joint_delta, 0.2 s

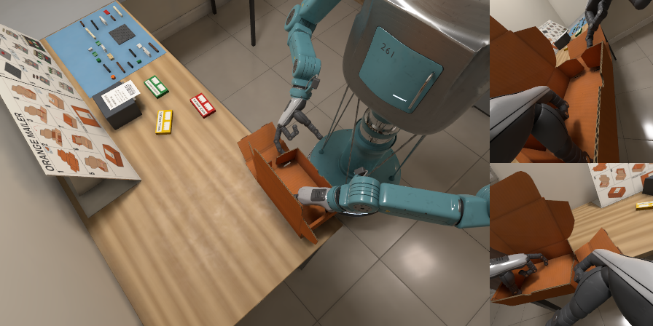R joints 11 32 -37 129 14 -60 104, 413 -57 77, 15 83 -53, 86 -38 -34, 71, tips 15 -12 123, 21 42 63, 4 106 125. L joints 60 35 -75 92 59 -45 1, 512 83 14, 2 -2 -100, -59 80 -3, 73, tips 14 15 121, 21 -42 63, 5 -105 124. Torso joints 303. Base. Camera 801 225 892, -24 -38 -89, -77 63 -6

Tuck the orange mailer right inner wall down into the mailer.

R553465464468534479464500t500500500i500500500m500500500 L492493492479505506488498t500498501i500500500m500498501 T499 B500500500
